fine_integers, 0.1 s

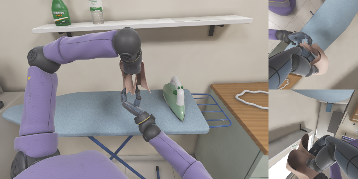R 519 297 1088, 44 31 85, -56 83 -1, 12, tips 17 22 105, 26 50 106, 7 50 106. L 523 294 1212, 77 64 -5, 5 3 100, 0, tips 16 -32 107, 26 -47 108, 7 -48 108. Camera 143 -130 1420, 58 63 -51, 72 -70 -5
51896,29740,108774,-1760,5445,5735,1247,1697,2192,10504,2632,4998,10598,718,4998,10598,52323,29403,121164,8254,17534,16641,3,1637,-3187,10653,2632,-4748,10814,718,-4752,10815

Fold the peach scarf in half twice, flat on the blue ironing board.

51899,29764,108746,-1760,5446,5736,1233,1684,2242,10496,2632,4989,10599,718,4989,10600,52329,29403,121166,8255,17533,16641,0,2191,-7114,8317,2632,-1997,8960,718,-3000,9861
